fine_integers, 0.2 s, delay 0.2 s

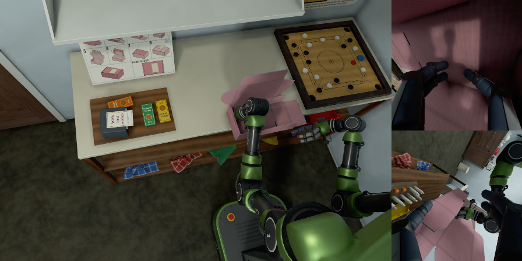R 434 -158 824, 0 94 -34, -56 28 78, 88, tips 0 -54 145, 12 52 146, -12 52 147. L 583 37 787, 13 -47 -87, 24 87 -43, 27, tips 0 21 144, 12 -23 146, -12 -23 147. Base. Camera 166 510 1900, 34 -17 -93, -24 -97 9
43356,-15818,82382,-6804,22255,15614,8849,0,-5358,14542,1152,5181,14643,-1151,5221,14651,58261,3693,78706,3080,28566,-6918,2665,0,2076,14409,1152,-2301,14637,-1152,-2297,14651,0,0,0

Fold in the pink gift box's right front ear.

44322,-15694,82285,-6812,22238,15611,8851,0,-5387,14539,1152,5140,14645,-1151,5181,14654,58111,3580,77969,3057,28657,-6970,3451,0,2899,14668,1151,-2312,14632,-1152,-2272,14657,-3,4,-1
